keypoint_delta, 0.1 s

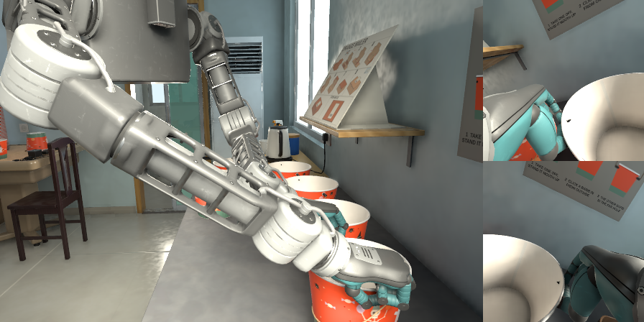R 217 332 444, 32 93 17, 95 -30 -12, 0, tips 16 38 105, 19 54 108, 7 45 63, -10 43 56. L 189 335 638, 35 93 -6, -86 29 -42, 0, tips 15 -39 105, 19 -55 108, 6 -45 62, -10 -43 56. Base. Camera 453, -1 21 98, 100 2 0

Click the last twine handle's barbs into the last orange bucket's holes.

R498503514496500503505497502t504519487i505481486m500500500r500500500 L499500491501499498501499499t505482488i505519486r500500500 B500500500
